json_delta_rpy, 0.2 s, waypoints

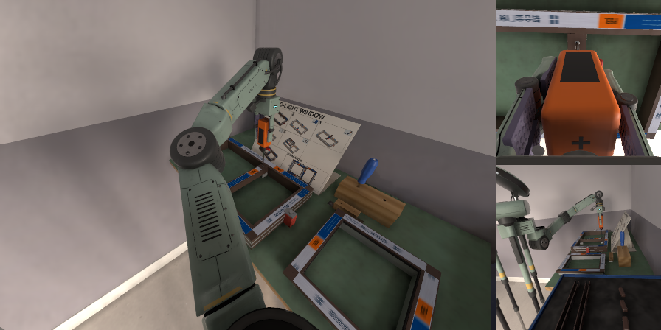R 807 163 207, 0 -2 -100, -48 -88 2, 42. Base. Camera 237 29 507, 75 27 -61, 33 -94 0

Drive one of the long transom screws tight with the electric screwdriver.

{"arm": {"position": {"x": 1.0, "y": -0.1, "z": -4.9}, "rotation": {"roll": 0.6, "pitch": -0.1, "yaw": -0.9}, "grip": 0.27}, "base": {"forward": 0.0, "left": -0.1, "turn_left": 0.0}}
